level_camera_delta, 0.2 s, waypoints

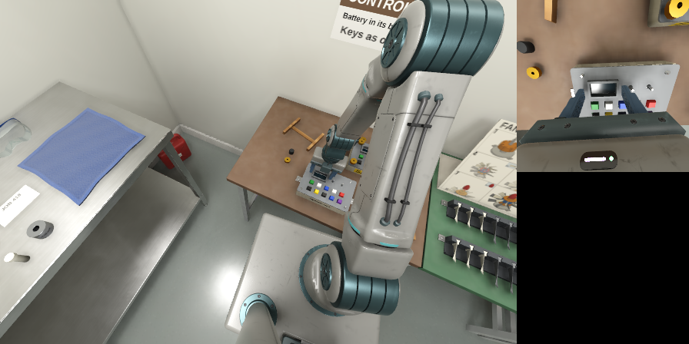R 245 716 381, 0 100 0, 92 0 -40, 66. Base. Camera 785, 0 88 47, 100 0 0

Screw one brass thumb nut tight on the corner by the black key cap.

R480480510500459500500 B500500500
